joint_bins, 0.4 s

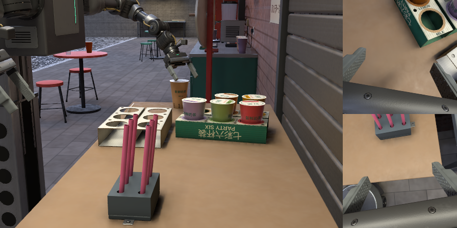R joints 101 124 -91 121 -68 7 -99, 267 -612 271, 54 11 -83, 15 -99 -3, 104. L joints 89 77 -117 110 -22 -1 -104, 513 398 179, 52 -44 -73, -66 -75 -1, 110. Torso joints 781. Base. Camera 759 -1472 469, -16 96 -24, 99 16 0

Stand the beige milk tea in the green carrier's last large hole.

128 131 129 130 128 129 128 241 129 132 128 132 127 127 127 255 128 169 131 162
